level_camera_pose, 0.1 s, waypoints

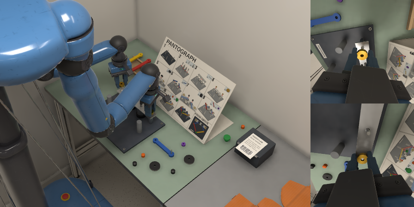R -15 1279 1205, 0 100 0, 47 0 88, 26. L -149 1255 1353, 0 100 0, 93 0 37, 27. Base. Camera 2146, 0 72 70, 100 0 0
R496820551500600500547500588026 L463814588500600500593500537027 B500500500

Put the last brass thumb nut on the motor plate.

R496820551500600500548500588000 L463814588501600500593499537000 B499500500
